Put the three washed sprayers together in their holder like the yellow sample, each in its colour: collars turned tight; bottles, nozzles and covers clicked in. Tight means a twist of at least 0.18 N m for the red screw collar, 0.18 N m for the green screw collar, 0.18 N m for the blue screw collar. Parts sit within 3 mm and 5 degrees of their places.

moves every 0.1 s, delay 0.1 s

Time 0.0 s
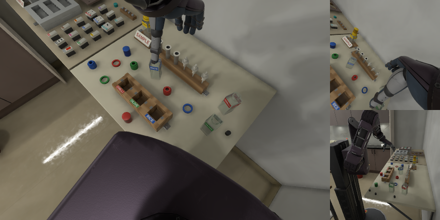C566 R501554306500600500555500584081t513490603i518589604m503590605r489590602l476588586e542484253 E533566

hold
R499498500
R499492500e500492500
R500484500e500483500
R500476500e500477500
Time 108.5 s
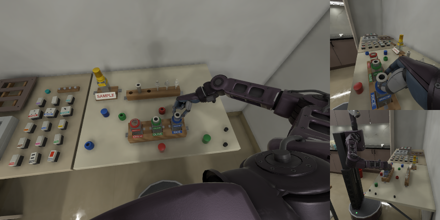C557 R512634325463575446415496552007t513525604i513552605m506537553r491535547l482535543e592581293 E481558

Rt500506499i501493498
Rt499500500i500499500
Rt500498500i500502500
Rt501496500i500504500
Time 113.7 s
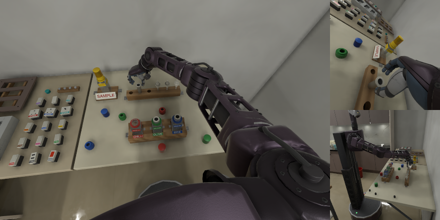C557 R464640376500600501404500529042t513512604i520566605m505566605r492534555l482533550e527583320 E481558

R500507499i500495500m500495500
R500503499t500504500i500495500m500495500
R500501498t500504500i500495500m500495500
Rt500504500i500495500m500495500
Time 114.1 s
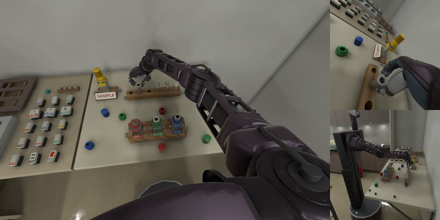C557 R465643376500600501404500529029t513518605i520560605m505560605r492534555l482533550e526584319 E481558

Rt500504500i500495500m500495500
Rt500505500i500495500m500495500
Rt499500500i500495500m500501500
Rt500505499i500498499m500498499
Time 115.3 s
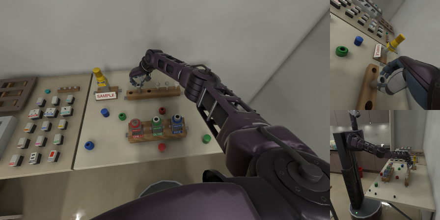C557 R464643376500600501404500529021t513521605i520554605m504555606r492534551l482533546e526584319 E481558

R500459498500489500500
R500447497500482500500r500500498l500501498
R500449485500477500500t501515496r500501498e507475509
R500462465500475500500t501516496i499493498m501492497e522486506
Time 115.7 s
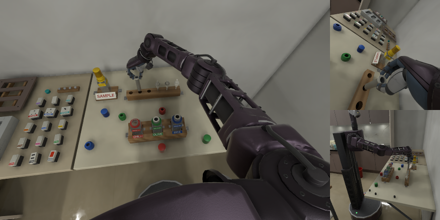C557 R464626376499600501401499512021t513521605i520554605m504555606r492534549l482533544e527578322 E481558

R503474448500474499500t501518494i499492497m500491496l500501499e532496503
R504481441499474499500t501519494i498491497m500491496r500501499e529501500
R503482440499474500500e525496500
R502482441499474500500e521486502
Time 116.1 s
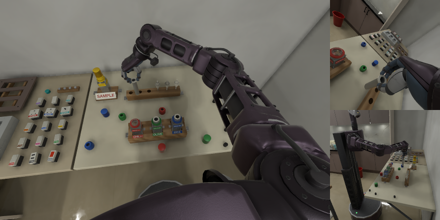C557 R465616356500600501403500476020t513522604i520554605m505555605r492535548l482535543e538574323 E481558

R502482440499474499500e516480503
R503482440499474499500e511479503
R503483441499475500500e507478503
R502484442499475500500e501480503
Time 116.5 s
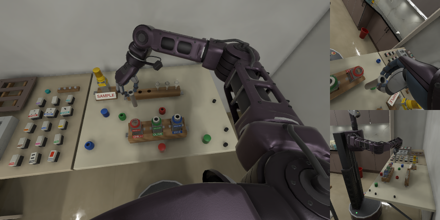C557 R466607331500600502420501440020t513522604i520554605m505555605r492535547l482535543e546565324 E481558

R502495454498480499500e499492501
R501512474498488499500e496504500
R499520490499495500500e497511499
R499513497
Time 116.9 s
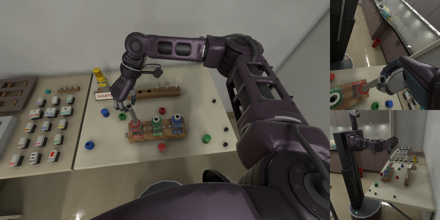C557 R467610319500600500433500426020t513522604i520554605m505555605r492535547l482535543e545565325 E481558

hold
hold
hold
Rt500518494r499501499
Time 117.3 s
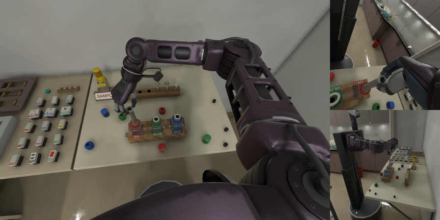C557 R467611318500600500433500426020t513522604i520554605m505555605r492535547l482535543e545566324 E481558

R499500500t500517495i499492498
R498501500t499515496i499493498m500492497
R496502500t500514496m500493497
Ri499494498
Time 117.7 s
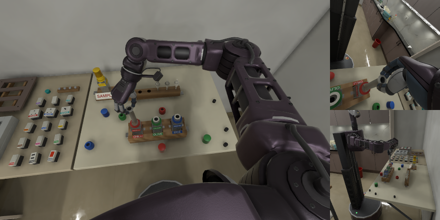C557 R467611319500600500433500426020t512522604i520554605m505555605r491536547l482535543e545566324 E481558

R498500500t501513497
Rt501512497
hold
Ri499495499m500494498
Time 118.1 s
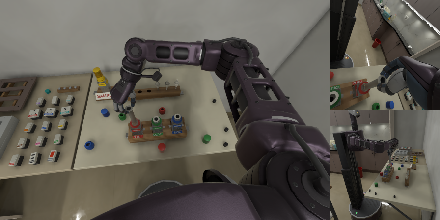C557 R466611319500600500433500426021t512521604i520554605m505555605r491536547l482535543e544566324 E481558

Rt501512497
hold
R500500498
hold
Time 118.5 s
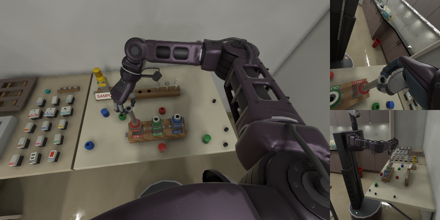C557 R466611319500600500433500426021t512521604i520554605m505555605r491536547l482535543e544566324 E481558

hold
R499500498t501511497
hold
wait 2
R500499497
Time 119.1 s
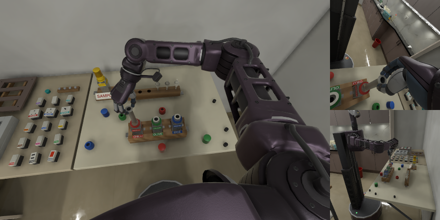C557 R466611319500600500433500426021t512521604i520554605m505555605r491536547l482535543e544566324 E481558

R500501497
R500503498
R500505498
R499506498
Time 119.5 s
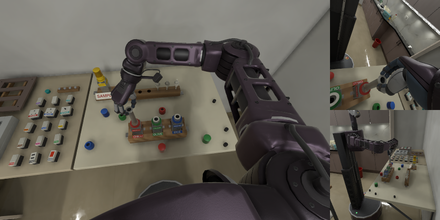C557 R466612318500600500433500426021t512521604i520554605m505555605r491536547l482535543e544566324 E481558

R499505498
hold
hold
hold
R501516500500500501500
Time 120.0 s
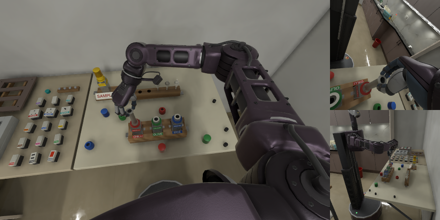C557 R466614318500600500433500426021t512521604i520554605m505555605r491536547l482535543e544568324 E481558

R502532501
R502540500499500501500
R501537499499500502500e500519495
R500531499
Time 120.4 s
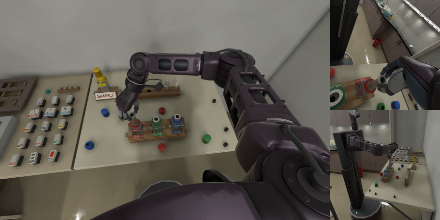C557 R467624319499600499433499426021t512521604i520554605m505555605r491536547l482535543e545573323 E481558

R500523499
R500512499
R500504499
hold
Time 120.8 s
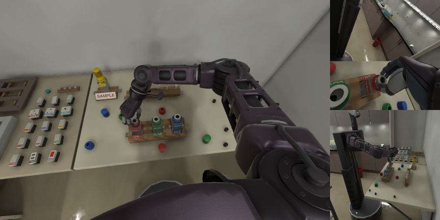C557 R467634319497600499433497426021t512521604i520554605m505555605r491536547l482535543e544579321 E481558

hold
Rt501508498i499496499m500495498
R499499499t500503500i500499500m500498500
R499499499500499500500t500499500i500501500m500501500
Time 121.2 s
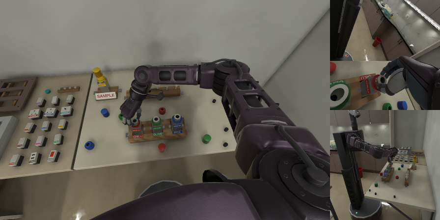C557 R467634319497600499433497426021t512521604i519554605m505555605r491536547l482535543e544579321 E481558

Rt500497500i500503500m500503500
Rt500495500i500505500m500505500
Rt500492500i500510500m500510500r500499503l500500502
Rt500496500i500508500m500507500l500499503
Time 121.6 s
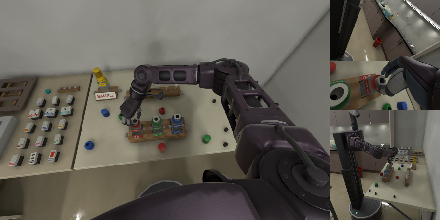C557 R467634319497600499434497425032t512516605i520560606m505561606r491536547l482535543e544579321 E481558

Ri500505500r500498506l501498505
Rr500499503l500499503
Rt500504500i500497500m501497500r500499505l501499504
R501490501500505500500t501506499i500498499m500497499
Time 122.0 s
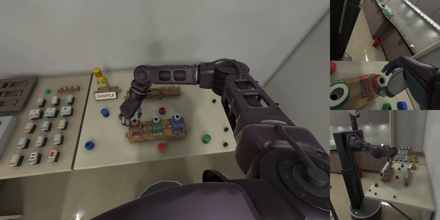C557 R467634319497600499434497425038t512514604i520565606m505565606r491534552l482533547e544579321 E481558

R503476505500511500500t500502500i500498500
R510471517500518500500t500502500i500498500m500498500
R518476532500524499500t500499500i500500501m500499500
R524486544500528499500t500502500i500499500e529485497
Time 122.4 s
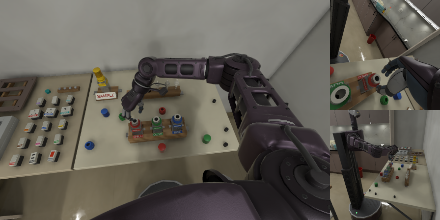C557 R470626324497600499422497438032t513518604i520562605m505562605r491533555l482533550e549575322 E481558

R527494548500529499500t500501500i500499500
R527499550500530499500t500500501
R527500550501529499500t500499500
R527500549501529499500
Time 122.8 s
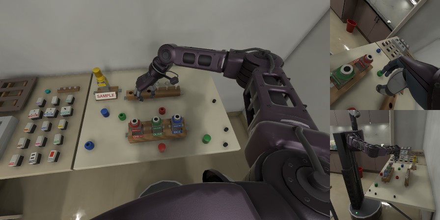C557 R482623346499600500402499479031t513518605i520561606m505561605r491533555l482533550e561570319 E481558

R528500549500529499500
R528500550500530500500
R527500550500529500500e504495499
R526507547500529499500e500497500
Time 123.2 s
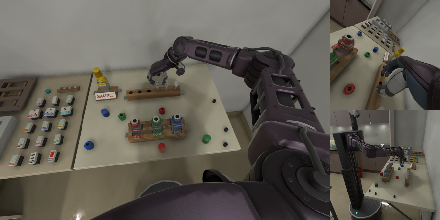C557 R493624364499600500401499515031t513518604i520561606m505561605r491533555l482533550e564569318 E481558

R524515544500529499500e495501502
R517525531501524499500
R509531516501516499500
R502525504501508499500
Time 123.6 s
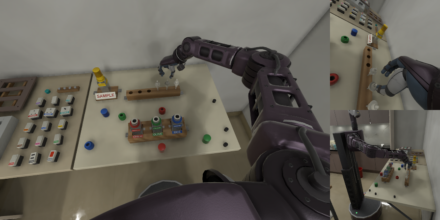C557 R502631379500600500413500549031t513518604i520561606m505561605r491533555l482533550e563570319 E481558

R500513500
hold
R499500498500500500500
hold
R498501498t500504500i500494500m500496500
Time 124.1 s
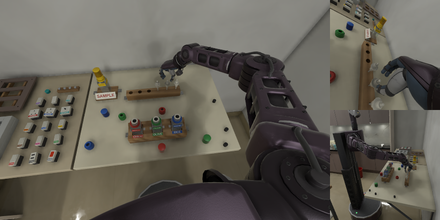C557 R502636380500600500415500553031t513518604i520561606m505561605r491533555l482533550e561573319 E481558

R498509498
R499515498t500504500i500494500m500496500
R499515498t500504500i500494500m500496500
R499511499i500494500m500496500
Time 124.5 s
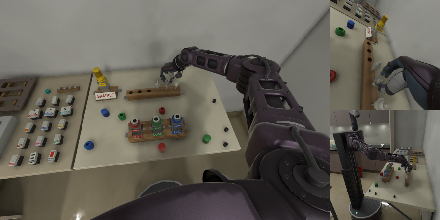C557 R502640380500600500415500553022t513522604i520555606m505557605r491533555l482533550e560575318 E481558

Rt500504500i500494499m500496500
Rt500504500i500494499m500495500
Rt500504500i500495500m500495500
Rt500504500i500496500m500495500
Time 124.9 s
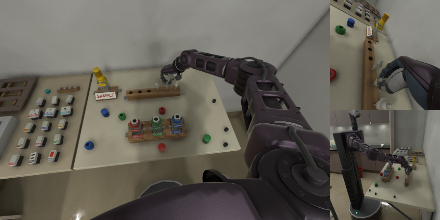C557 R502642380500600500415500553011t513526604i520547605m505551605r491533555l482533550e559577318 E481558

Rt499500500i500496500m500497500
Rt500504499i500498499m500498499
R500500498500499500500t501512496i499496498m500496497r500501498l500501499
Rt502519493i498494497m500493496r500500497l501500498
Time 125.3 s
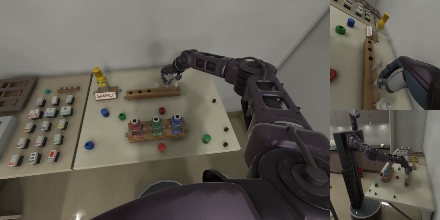C557 R502642380500600500415500553008t513526605i520544605m505549605r491533555l482533550e559576318 E481558

Rm500492496
R499499499i498494497m499490496r500500498l501500498
Rt501515495r500500498l500500498
R499488499500499500500r500500498
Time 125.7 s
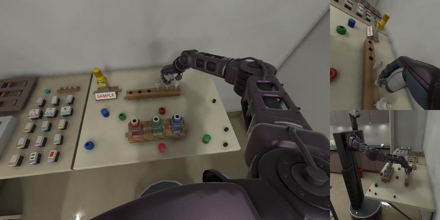C557 R502642380500600500415500552005t513529604i519544604m504550605r491534552l482533547e559577318 E481558

R500472499500497500500i499494498r500500498l500500498
R500455498500492500500
R500445497500486500500r500501498l501501498e508476502
R502448484500483500500e515476499
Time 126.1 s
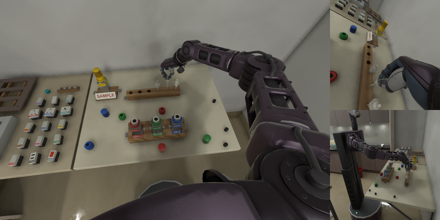C557 R502630379500600500411500546004t513530604i519543605m504550605r492534550l482533545e562573318 E481558

R505458466500482500500e527480492
R508470451500482500500t500515494r500501498l500501499e535484486
R510477444500482500500
R511482441499482500500
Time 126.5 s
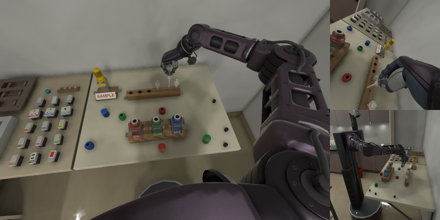C557 R504615366500600501403500523004t513530604i519543605m504550605r492535548l482534544e571564316 E481558

R510484440499482500500
R510484440499483500500
R510484441499483500500t499514495i499495498m501489495r500501499
R510484442499482500500
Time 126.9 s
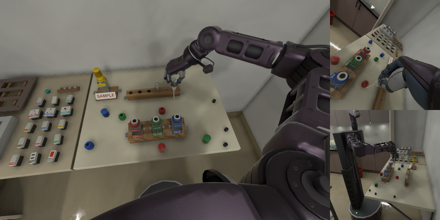C557 R508608343500600501400500499004t513530604i519543604m504550606r492535547l482535543e584561308 E481558

R510487444499483500500
R507500459499487500500
R503516478499493500500e505501494
R500519493i499497499m499489494
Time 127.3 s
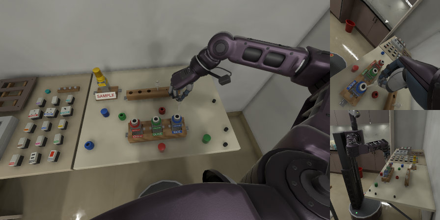C557 R512605325500600501402500478004t512530604i519542604m506550606r492536547l482535543e591559301 E481558

R499511499
R499503499
hold
hold
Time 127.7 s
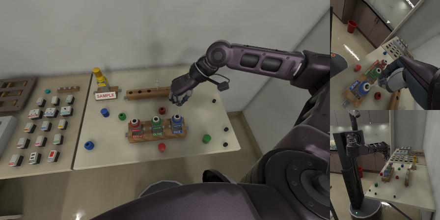C557 R512609324500600500403500478004t512530604i519542605m505550605r492536547l482535543e592560300 E481558

R498500499
R496501499
R495502499
R496504499
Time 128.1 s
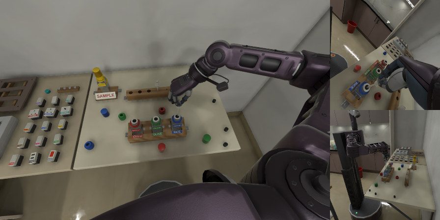C557 R511610324500600500403500478004t512530604i519542605m505550605r492536547l482535543e592560300 E481558

R498505499
R499506499t502515495m499488494
R499505499
hold
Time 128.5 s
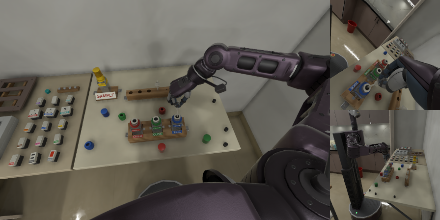C557 R511612323500600500403500478004t512530604i519543605m505550605r492536547l482535543e591561301 E481558

hold
hold
R501514499500500501500
R502529498501500502500
